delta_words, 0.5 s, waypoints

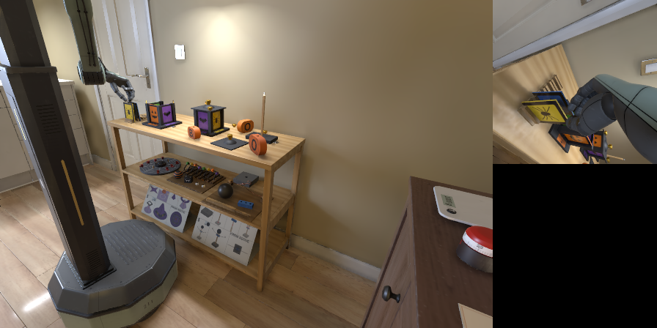R -716 259 1480, 50 82 -28, 50 0 87, 13, tips 20 40 149, 31 72 150, 8 72 150, -13 48 80. Base. Camera 1185, 1 42 91, 100 -3 0

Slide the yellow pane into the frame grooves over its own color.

R left 6 down 36 away 1 cw 1 close 1t500500499i499499500m500500500r500501499 B500500500
